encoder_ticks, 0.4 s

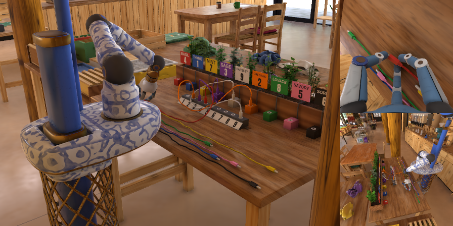R joints -82 66 -56 114 108 70 47, 372 378 839, -6 52 -85, 10 -85 -52, 22, tips 0 -30 147, 12 7 148, -10 9 147. Torso joints 576. Base. Camera -537 -1203 1505, 52 77 -38, 82 -57 -4
1120,2804,1409,3350,3276,2843,2580,22,0,-30,147,12,7,148,-10,9,147,576,0,0,2048

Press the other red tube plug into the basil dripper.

1240,2826,1495,3385,3406,2999,2399,19,0,-30,146,8,7,146,-12,3,145,577,0,0,2048
